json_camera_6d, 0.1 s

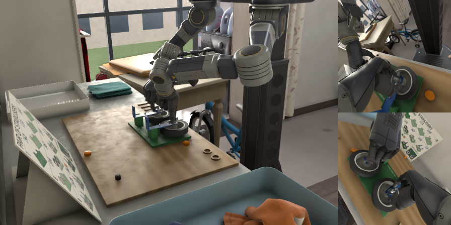R -47 -23 1328, 3 93 38, -61 32 -72, 19, tips 15 23 124, 15 70 125, 7 43 74, -10 40 66, -22 39 59. L 15 20 1212, 4 93 37, -16 37 -92, 14, tips 16 -26 124, 15 -67 125, 6 -44 73, -10 -40 65, -22 -40 59. Base. Camera 555, -3 -93 -37
{"right": {"position": [-0.047, -0.023, 1.328], "rotation": [0.789, 0.206, -0.579, -0.613, 0.317, -0.723], "gripper": 0.019, "thumb": [0.015, 0.023, 0.124], "index": [0.015, 0.070, 0.125], "middle": [0.007, 0.043, 0.074], "ring": [-0.010, 0.040, 0.066], "little": [-0.022, 0.039, 0.059]}, "left": {"position": [0.015, 0.020, 1.212], "rotation": [0.987, 0.025, -0.160, -0.158, 0.368, -0.916], "gripper": 0.014, "thumb": [0.016, -0.026, 0.124], "index": [0.015, -0.067, 0.125], "middle": [0.006, -0.044, 0.073], "ring": [-0.010, -0.040, 0.065], "little": [-0.022, -0.040, 0.059]}, "base": [0.000, 0.000, 0.000]}

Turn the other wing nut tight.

{"right": {"position": [-0.042, -0.039, 1.313], "rotation": [0.839, 0.173, -0.515, -0.542, 0.328, -0.774], "gripper": 0.022, "thumb": [0.015, 0.022, 0.125], "index": [0.015, 0.073, 0.125], "middle": [0.007, 0.043, 0.074], "ring": [-0.010, 0.041, 0.066], "little": [-0.021, 0.039, 0.059]}, "left": {"position": [0.012, 0.002, 1.199], "rotation": [0.997, -0.012, -0.072, -0.063, 0.369, -0.927], "gripper": 0.016, "thumb": [0.015, -0.025, 0.124], "index": [0.015, -0.069, 0.125], "middle": [0.006, -0.044, 0.074], "ring": [-0.010, -0.041, 0.065], "little": [-0.021, -0.040, 0.059]}, "base": [0.000, 0.000, 0.000]}
